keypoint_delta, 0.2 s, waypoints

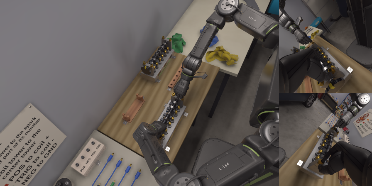R 138 947 587, 2 100 2, -61 3 -79, 5, tips 15 21 104, 15 41 99, 6 37 62, -8 34 55, -18 33 50. L 8 938 370, -2 100 -3, -64 -4 -77, 14, tips 12 -21 105, 12 -58 105, 5 -37 62, -8 -34 55, -18 -32 50. Base. Camera 1108, -8 83 55, 99 10 0

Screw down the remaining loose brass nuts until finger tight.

R498504500512500514490501486t497500501i495537506m500500500r500500500l500500500 L498501500498499496504499503t500500500i500500499m500500500r500500500l501500499 B500500500
